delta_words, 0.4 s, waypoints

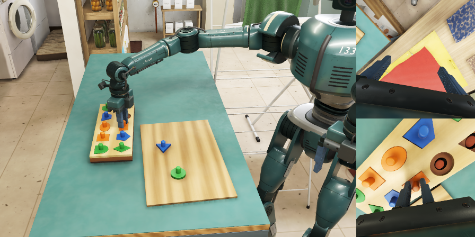R -206 707 1096, 0 100 1, 36 -1 93, 22. L 360 516 570, 0 100 0, 69 0 -73, 110. Base. Camera 755, 0 53 85, 100 0 0

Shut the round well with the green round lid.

R right 7 up 26 near 8 open 8 B500500500
